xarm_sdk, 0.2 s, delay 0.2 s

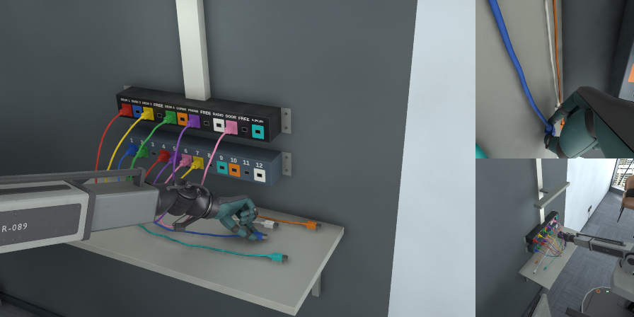R 751 -247 15, 9 -74 -67, 99 12 0, 0, tips 13 33 122, 20 59 122, 7 33 73, -7 28 67, -17 31 59. Base. Camera -254 -810 820, 76 45 -46, 49 -87 -5
arm.set_servo_cartesian([751.4, -247.2, 15.2, -180.0, 47.8, 96.9])
arm.set_gripper_position(0)
arm.move_thumb(13.0, 32.8, 122.1)
arm.move_index(20.0, 59.5, 122.1)
arm.move_middle(6.8, 32.9, 73.3)
arm.move_ring(-7.4, 28.3, 67.2)
arm.move_little(-17.0, 30.7, 58.5)
base.move(0.0, 0.0, 0.0)

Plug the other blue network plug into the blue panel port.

arm.set_servo_cartesian([744.7, -250.1, 25.3, -186.6, 38.7, 90.7])
arm.set_gripper_position(104)
arm.move_thumb(14.5, 26.6, 121.4)
arm.move_index(17.4, 69.7, 123.0)
arm.move_middle(6.8, 35.2, 82.6)
arm.move_ring(-7.9, 28.4, 69.7)
arm.move_little(-17.0, 30.7, 64.2)
base.move(0.1, 0.0, 0.0)
